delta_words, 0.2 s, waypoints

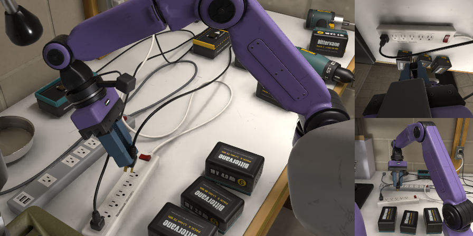R -93 513 535, 45 87 -22, 22 13 97, 21. Camera 649, 0 62 78, 100 0 0

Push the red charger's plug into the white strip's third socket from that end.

R left 13 down 11 near 25 tipaway 2 cw 7 tipright 10 close 21
